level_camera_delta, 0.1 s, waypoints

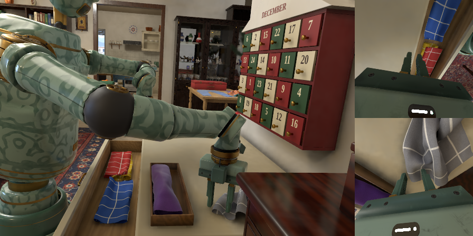R 129 350 592, 0 100 -1, 90 0 -44, 38. L -116 288 983, 3 100 0, -99 3 -10, 14. Base. Camera 1118, 1 21 98, 100 -6 0

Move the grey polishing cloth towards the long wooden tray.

R500507500500500500500 L500500500 B500499500
